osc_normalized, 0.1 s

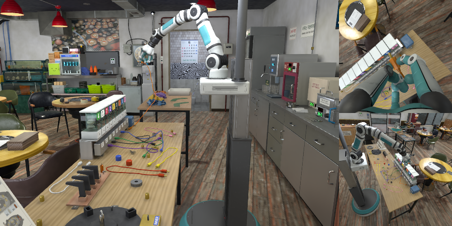R 637 -365 1387, 57 -13 -81, -81 3 -58, 39, tips 0 28 100, 13 -1 144, 16 22 108, -16 22 109, -14 -2 144. Base. Camera 183 1751 1418, 10 -97 -21, -99 -11 -1

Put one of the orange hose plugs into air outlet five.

[0.005, 0.001, 0.061, -0.005, -0.016, 0.004, 0.51, 0.000, 0.000, 0.000, 0.000, 0.000, 0.000, 0.000, 0.000, 0.000, 0.000, 0.000, 0.000, 0.000, 0.000, 0.000, 0.000, 0.000, 0.000]
